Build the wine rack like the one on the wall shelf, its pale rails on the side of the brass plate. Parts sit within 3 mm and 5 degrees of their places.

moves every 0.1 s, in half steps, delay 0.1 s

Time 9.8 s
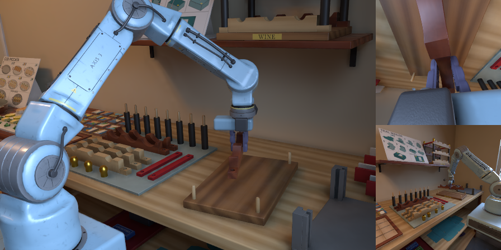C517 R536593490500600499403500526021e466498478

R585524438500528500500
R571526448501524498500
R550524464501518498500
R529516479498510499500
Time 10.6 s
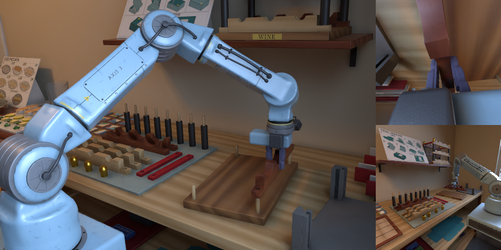C517 R556600476500600499412501547021e484510474

R499504502
R499508504503502500500
R499514504
R500516500500500500500
R500520500
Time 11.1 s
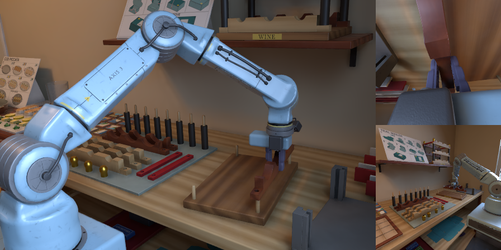C517 R556602477500600500412500548021e484511474

R499526502
R499530502
R497528500
R497526500
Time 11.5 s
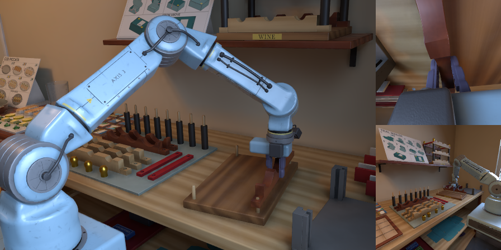C517 R556607477500600499412501547021e486514475

R499524502
R499514502
hold
hold
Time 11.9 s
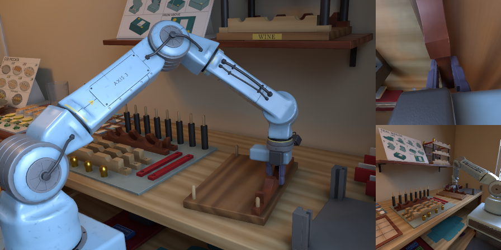C517 R556612477500600499412500548021e487516476

R488502486500504500500
R478502472500508500500
R469502461500512500500
R466502454499514502500
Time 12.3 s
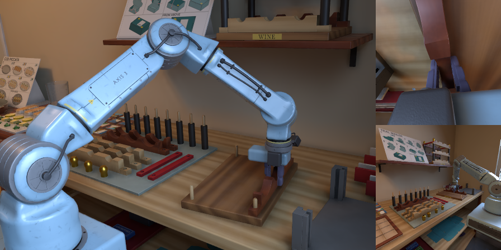C517 R554612475500600500413500550021e486514475

R466502451499516502500
R466502451497516500500
R465500453497514500500
R463500452499514502500
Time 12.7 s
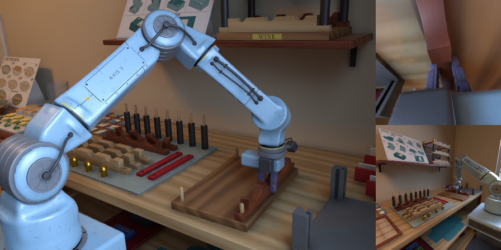C517 R548612467501600500419501558022e484509474

R465500453499514502500
R463500452498516503500
R462500456498514503500
R462500456497514500500e494478484
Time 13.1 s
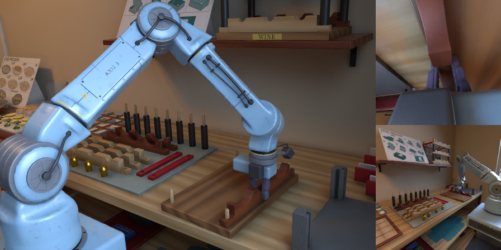C517 R541612458500600500425500566022e482505471

R466500459497514500500
R469500464499512502500
hold
R494500491
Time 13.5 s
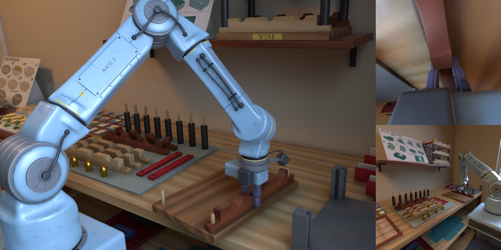C517 R534612451501600500431500573022e481501468

hold
hold
R500500497497500500510
hold
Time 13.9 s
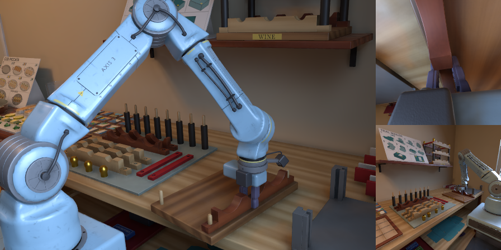C517 R534612450500600500432500573021e481501468

hold
hold
R501490498
R503474495500496500500
